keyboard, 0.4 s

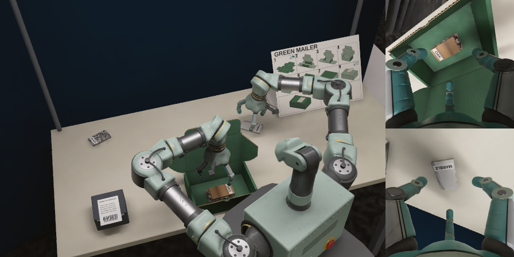R 193 1331 1395, -13 97 18, -89 -3 -45, 97, tips 0 -57 146, 49 28 147, -49 28 147. L 33 1279 1044, 0 100 0, -96 0 -28, 97, tips 0 56 147, 49 -28 146, -49 -28 146. Base. Camera 1409, -3 70 71, 100 4 0

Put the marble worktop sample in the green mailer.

R> d10 r3 s12 k7 e26 l1
